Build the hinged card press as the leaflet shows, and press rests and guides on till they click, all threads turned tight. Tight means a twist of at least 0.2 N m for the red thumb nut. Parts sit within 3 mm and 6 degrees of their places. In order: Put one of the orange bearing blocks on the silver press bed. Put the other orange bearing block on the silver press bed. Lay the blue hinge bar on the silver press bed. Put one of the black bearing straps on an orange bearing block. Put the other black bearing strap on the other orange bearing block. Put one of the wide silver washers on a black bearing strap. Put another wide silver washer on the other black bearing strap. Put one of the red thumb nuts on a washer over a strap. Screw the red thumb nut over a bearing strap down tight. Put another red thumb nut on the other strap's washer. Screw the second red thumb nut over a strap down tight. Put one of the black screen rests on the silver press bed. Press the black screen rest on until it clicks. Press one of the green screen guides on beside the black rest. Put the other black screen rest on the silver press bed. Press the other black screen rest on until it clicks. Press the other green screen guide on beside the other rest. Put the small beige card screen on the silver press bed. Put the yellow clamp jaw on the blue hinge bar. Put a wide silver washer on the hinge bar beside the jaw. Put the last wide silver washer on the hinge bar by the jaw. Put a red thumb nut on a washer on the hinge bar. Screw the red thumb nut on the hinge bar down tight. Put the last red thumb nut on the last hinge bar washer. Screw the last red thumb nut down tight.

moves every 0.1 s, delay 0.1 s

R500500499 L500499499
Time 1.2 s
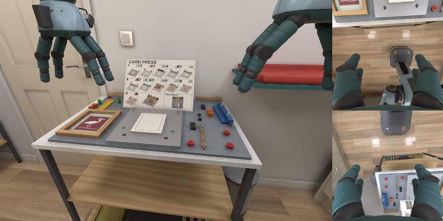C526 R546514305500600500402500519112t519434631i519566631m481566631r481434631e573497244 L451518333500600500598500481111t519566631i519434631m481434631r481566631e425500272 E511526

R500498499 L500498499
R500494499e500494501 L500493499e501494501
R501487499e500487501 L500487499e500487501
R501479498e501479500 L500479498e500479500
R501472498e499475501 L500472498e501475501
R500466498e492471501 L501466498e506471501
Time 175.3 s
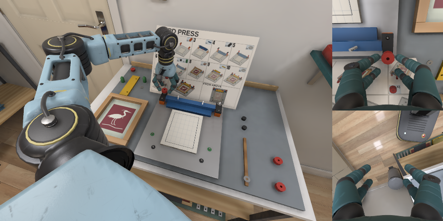C550 R608595221500600500423500564070t519457631i519543631m481543631r481457631e596551146 L500615383500600500402500521032t518524631i519476631m481476631r481524631e436553341 E547550

L494499499500468500500
hold
hold
hold
hold
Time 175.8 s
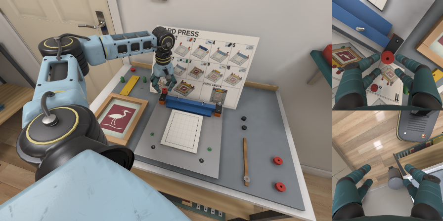C550 R608595221500600500423500564070t519457631i519543631m481543631r481457631e596551146 L497615383500600500404500473032t518524631i519476631m481476631r481524631e434553340 E547550

L500499499500503500500t500495500i500506500m500506500r500494500
L501499499500508500500t500498500i500503499m500503499r500497499
L503499500500521500500t500492498i500514496m500514496r500486496
L505500500500535500500t500496500i500504500m500504500r500496500
L508500499500552500500t500497501i500498501m500502501r500498501
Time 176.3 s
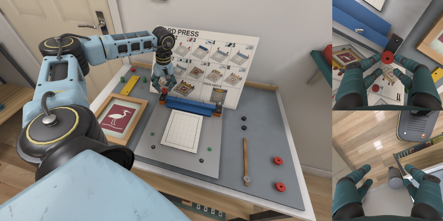C550 R608595221500600500423500564070t519457631i519543631m481543631r481457631e596551146 L498615383500600500401500485021t518519630i519482630m481484629r481516629e435553340 E547550

L510500497500565499500t500503501m500501502r500499502
L510500495500572499500t500495499i500511497m500508498r500492498
L510500493500576500500t500486494i500524490m500520490r500480490e505498503
L509499491501577500500t500477489i500534481m500529482r500471482e504497503
L507499489500578500500i500532482m500522486r500477486e502497501
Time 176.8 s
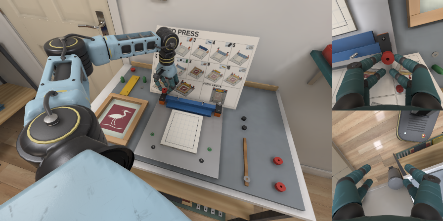C550 R608595221500600500423500564070t519457631i519543631m481543631r481457631e596551146 L501615382500600500419500559020t518519631i519482631m481492628r481508628e437553341 E547550

L504499488500578500500t500478490i500534482m500521488
L502499487500578500500
L499498487500578500500
L497499487500578500500
L494499488500578500500
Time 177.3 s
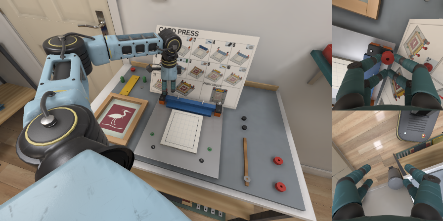C550 R608595221500600500423500564070t519457631i519543631m481543631r481457631e596551146 L503615377500600500523500597019t518518630i519483631m481495627r481506627e435553340 E547550

L492499489500578500500
L490499491500578500500
L489499493500578500500
L488499496500577500500
L487499498500577500500
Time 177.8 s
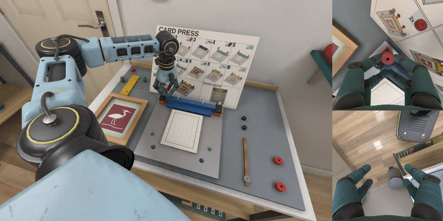C550 R608595221500600500423500564070t519457631i519543631m481543631r481457631e596551146 L500615374500600500596500528018t519518630i519483631m481495627r481506627e431553338 E547550

L487499501500578500500
L488499503500578500500
L489499505500578500500
L491499508500578500500e497497499
L493499509500578500500e500497501
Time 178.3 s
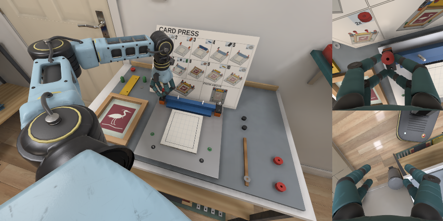C550 R608595221500600500423500564070t519457631i519543631m481543631r481457631e596551146 L496615374500600500579500438018t519518630i519483631m481495627r481506627e429553337 E547550

L495499510500578500500e502498502
L498499511500578500500e504499504
L500499511500578500500e506500504
L503499511500578500500e508499505
L505498510500574500500
